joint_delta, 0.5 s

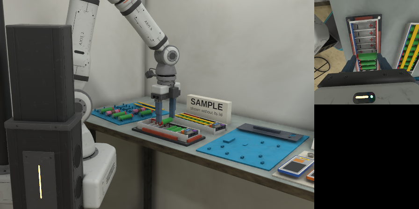R joints 56 6 134 0 41 -110, 255 -287 885, 0 0 -100, 81 -58 0, 64. Torso joints 400. Camera -1035 -352 1257, 97 7 -25, 8 -100 1

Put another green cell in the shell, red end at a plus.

R500524513500464495476
